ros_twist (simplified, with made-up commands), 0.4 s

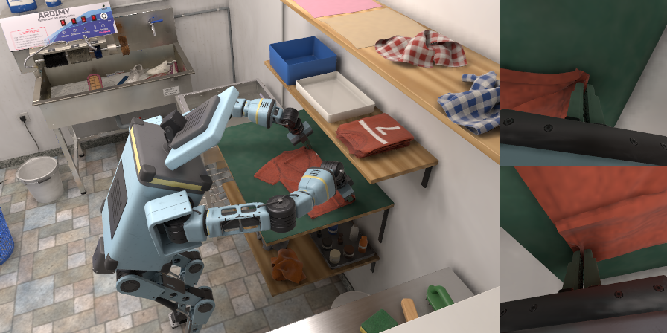R 754 -177 910, 47 4 -88, -3 100 3, 4. L 751 204 910, 47 -1 -88, 88 0 47, 4. Base. Camera 45 -1214 2092, 21 74 -64, 95 -32 -5

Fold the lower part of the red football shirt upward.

right_twist: {linear: {x: 0.002, y: 0.001, z: 0.005}, angular: {x: 0.00, y: 0.00, z: 0.00}}
right_gripper: {position: 0.026}
left_twist: {linear: {x: 0.000, y: 0.001, z: 0.006}, angular: {x: 0.00, y: 0.00, z: 0.00}}
left_gripper: {position: 0.024}
cmd_vel: {linear: {x: 0.000, y: 0.000}, angular: {z: 0.000}}
